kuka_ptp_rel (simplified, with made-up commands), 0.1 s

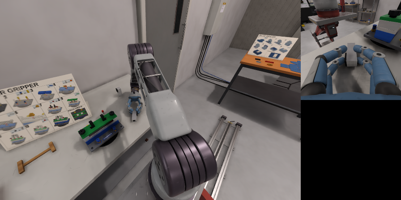R joints 29 66 79 14 106 -81, 669 -148 36, -69 65 -31, 68 73 0, 14, tips 18 -16 145, 18 14 145, -18 22 147, -18 -23 147. Torso joints 435. Base. Camera 258 129 564, 51 -54 -66, -73 -69 0

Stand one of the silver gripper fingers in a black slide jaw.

PTP_REL {A1 -0.02, A2 -0.25, A3 0.28, A4 -0.03, A5 -0.29, A6 0.00}
GRIP(0.0)
SET_thumb({thumb_x 0.0, thumb_y 3.2, thumb_z -0.7})
SET_index({index_x 0.0, index_y -4.9, index_z -1.8})
SET_middle({middle_x 0.0, middle_y -4.3, middle_z -1.9})
SET_ring({ring_x 0.0, ring_y 4.3, ring_z -1.9})
